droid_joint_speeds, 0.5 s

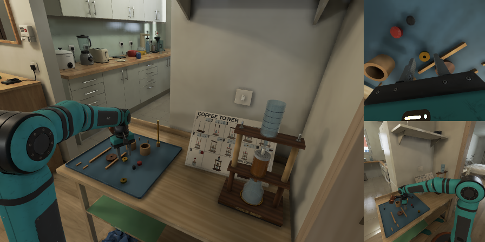R joints 5 0 114 0 65 -45, 628 -46 43, 0 0 -100, -65 76 0, 46. Base. Camera -217 -338 676, 90 -1 -44, 1 -100 4

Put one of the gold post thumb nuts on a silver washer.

[0.00, 0.03, 0.06, 0.00, -0.08, 0.02, 0.58, 0.000, 0.000, 0.000]
